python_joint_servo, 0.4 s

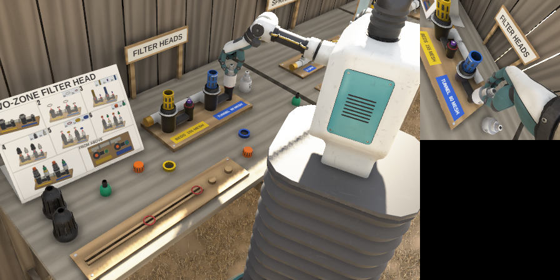R joints 8 49 90 58 -62 -15, 470 -482 154, -1 0 -100, 98 22 -1, 19, tips 16 30 124, 24 63 125, 6 66 126, -10 40 61, -21 40 55. Torso joints 460. Base. Camera -16 839 987, 29 -70 -65, -90 -43 6
arm.servo_j([0.134, 0.857, 1.567, 1.008, -1.080, -0.254])
arm.gripper.move(0.019)
arm.move_thumb(0.016, 0.030, 0.124)
arm.move_index(0.024, 0.063, 0.125)
arm.move_middle(0.006, 0.066, 0.126)
arm.move_ring(-0.010, 0.040, 0.061)
arm.move_little(-0.021, 0.040, 0.055)
torso.move(0.460)
base.move(0.000, 0.000, 0.000)

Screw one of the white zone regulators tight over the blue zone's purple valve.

arm.servo_j([0.129, 0.655, 1.658, 0.313, -1.234, 0.584])
arm.gripper.move(0.005)
arm.move_thumb(0.015, 0.051, 0.117)
arm.move_index(0.022, 0.051, 0.121)
arm.move_middle(0.006, 0.051, 0.120)
arm.move_ring(-0.010, 0.041, 0.057)
arm.move_little(-0.021, 0.040, 0.052)
